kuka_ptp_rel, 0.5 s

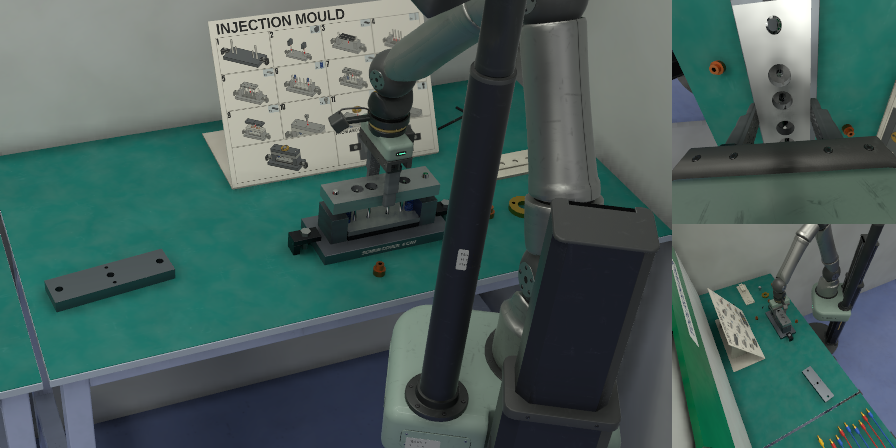R joints -23 20 19 120 -10 42 -71, 367 267 97, 0 0 -100, 88 48 0, 58. Torso joints 469. Base. Camera -1151 245 1173, 79 5 -61, 11 -99 7

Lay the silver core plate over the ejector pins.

PTP_REL {A1 -1.03, A2 1.29, A3 -1.11, A4 0.32, A5 -0.36, A6 -1.54, A7 0.17}
GRIP(47.6)
